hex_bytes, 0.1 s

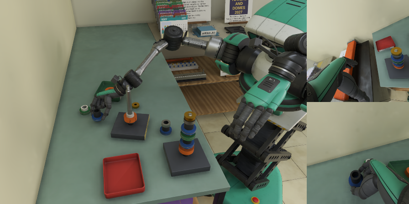R -244 649 787, -30 78 -54, -88 0 48, 26, tips 15 19 124, 15 75 125, 6 45 62, -10 43 56, -22 41 51. L 248 410 465, 0 100 0, 80 0 60, 96, tips 15 12 123, 21 -106 124, 4 -106 125, -13 -107 122, -28 -104 102. Base. Camera 691, 0 59 80, 100 1 0

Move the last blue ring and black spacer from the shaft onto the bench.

800800800800800800E3B800800800800800800800800800800800800800800800800800800800800800000800800800800800800800800800800800800800800800800800800
